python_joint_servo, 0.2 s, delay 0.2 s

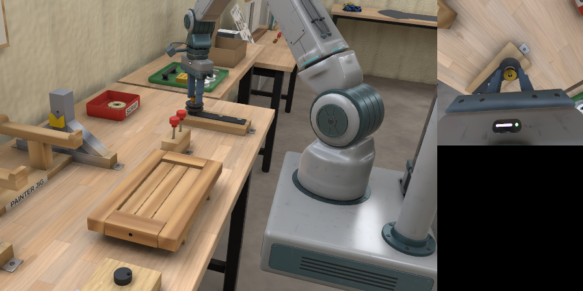R joints 29 38 -15 95 12 49 81, 477 -352 83, 0 0 -100, 76 -65 0, 35. Torso joints 527. Base. Camera 133 819 514, 19 -88 -44, -96 -25 8
arm.servo_j([0.509, 0.656, -0.269, 1.653, 0.216, 0.858, 1.414])
arm.gripper.move(0.035)
torso.move(0.527)
base.move(0.000, 0.000, 0.000)

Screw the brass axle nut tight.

arm.servo_j([0.684, 0.640, -0.024, 1.657, 0.022, 0.841, 0.628])
